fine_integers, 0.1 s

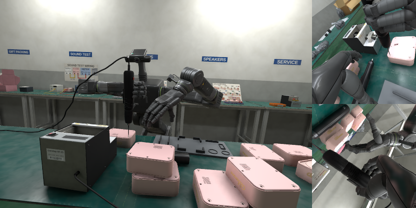R 617 150 230, 99 -11 2, 11 99 -3, 40, tips 15 20 124, 21 75 125, 4 75 125, -12 75 122, -28 70 109. L 621 285 134, -2 -18 -98, -82 57 -8, 96, tips 15 22 118, 21 -115 119, 4 -116 120, -13 -116 117, -29 -113 96. Base. Camera 1165 436 303, -94 -29 -17, -30 95 5
61663,14986,23035,626,15495,-1051,3965,1500,2015,12436,2099,7472,12509,431,7487,12546,-1241,7490,12166,-2754,6995,10925,62103,28547,13375,13950,-26913,2234,9600,1480,2177,11814,2107,-11470,11888,374,-11573,12034,-1259,-11552,11672,-2856,-11313,9593,0,0,0

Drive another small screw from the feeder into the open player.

61646,14992,22917,621,15482,-1047,2467,1398,4015,12036,2099,6372,12409,445,6969,12438,-1220,7267,12138,-2655,6995,10925,62097,28552,13378,13951,-26913,2234,9600,1483,2111,11810,2135,-11396,11900,375,-11569,12040,-1264,-11547,11677,-2838,-11406,9536,17,-20,-2
